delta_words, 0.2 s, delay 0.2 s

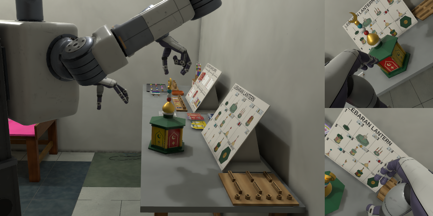R 56 179 1187, 1 100 3, 99 -2 16, 48, tips 15 15 124, 24 78 125, 6 78 126, -10 40 66, -21 39 60. L -196 341 1263, 26 96 2, -96 26 -7, 96, tips 15 12 123, 21 -106 124, 4 -106 125, -13 -107 122, -28 -104 102. Base. Camera 528, 1 27 96, 100 -4 0

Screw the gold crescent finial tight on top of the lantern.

R right 3 up 1 near 20 tipaway 0 open 2t500500500i500502500m500501500r500500500l500500500 L left 2 away 1 tipaway 0t500500500m500500500 B500500500
